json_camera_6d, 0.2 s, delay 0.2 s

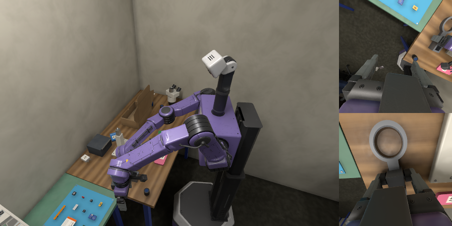R -247 372 1204, -2 78 63, 23 -61 76, 76. L -194 373 891, -2 77 63, 6 -63 77, 94. Base. Camera 1084, 2 -77 -63
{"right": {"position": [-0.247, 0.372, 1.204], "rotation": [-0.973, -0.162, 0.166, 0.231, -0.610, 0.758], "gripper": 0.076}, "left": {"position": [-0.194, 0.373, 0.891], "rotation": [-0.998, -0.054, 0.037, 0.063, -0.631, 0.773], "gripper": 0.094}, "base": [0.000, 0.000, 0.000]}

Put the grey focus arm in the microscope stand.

{"right": {"position": [-0.249, 0.346, 1.185], "rotation": [-0.998, -0.058, 0.040, 0.067, -0.629, 0.774], "gripper": 0.066}, "left": {"position": [-0.195, 0.373, 0.891], "rotation": [-0.998, -0.054, 0.037, 0.063, -0.631, 0.773], "gripper": 0.094}, "base": [0.000, 0.000, 0.000]}
